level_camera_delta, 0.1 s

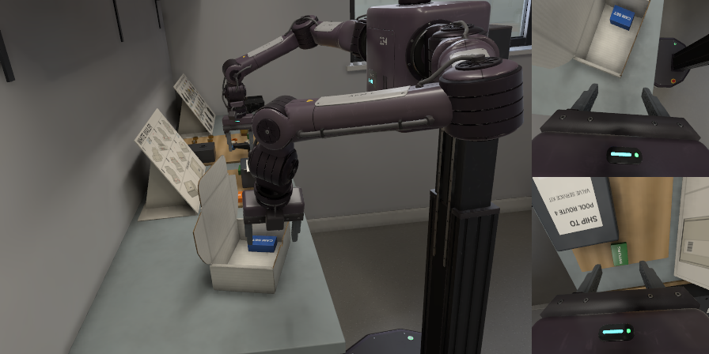R -136 504 1545, 0 100 0, -100 0 4, 68. L -24 445 768, -8 91 40, 100 5 8, 80. Base. Camera 1476, -3 38 92, 100 8 0

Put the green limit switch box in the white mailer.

R499538500500500500500 L500500500500500500500 B500500500
